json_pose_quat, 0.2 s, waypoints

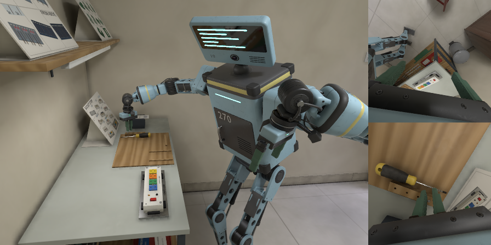R 372 -700 75, 1 1 -100, 97 22 1, 14. L 340 401 363, 5 -25 -97, 98 18 0, 110. Base. Camera 881 819 715, -49 -79 -35, -85 52 2
{"right": {"position": [0.372, -0.700, 0.075], "rotation": [0.000, 0.623, 0.782, 0.007], "gripper": 0.014}, "left": {"position": [0.340, 0.401, 0.363], "rotation": [0.097, 0.633, 0.763, -0.081], "gripper": 0.110}, "base": [0.000, 0.000, 0.000]}

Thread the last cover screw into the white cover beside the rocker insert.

{"right": {"position": [0.369, -0.745, 0.073], "rotation": [0.003, 0.474, 0.880, 0.004]}, "left": {"position": [0.341, 0.401, 0.362], "rotation": [0.094, 0.628, 0.768, -0.081]}}
